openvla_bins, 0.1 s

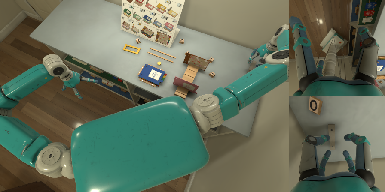R 678 -215 858, 5 35 93, -17 -92 36, 52, tips 0 -33 123, 33 0 123, 0 33 123, -33 0 123. L -352 -52 775, 7 34 94, -22 -91 35, 124, tips 0 69 123, 92 0 112, 0 -68 123, -96 0 109. Base. Camera 845, -6 -34 -94

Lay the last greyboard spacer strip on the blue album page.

130 129 133 128 128 126 106 128 128 128 128 128 128 128 128 128 128 128 128 128 128 128 128 128 128 249 128 128 128 128 128 128 128 128 128 128 128 128 128 128 128
